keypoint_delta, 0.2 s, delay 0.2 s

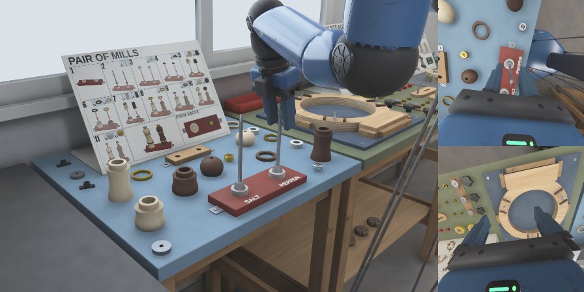R 536 194 1286, 0 100 0, -74 0 -67, 94. L 134 284 847, 19 97 17, 67 0 -74, 36. Base. Camera 422, 0 38 93, 100 0 0

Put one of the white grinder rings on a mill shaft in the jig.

R475502503516500479495501506 L500481500 B500500500
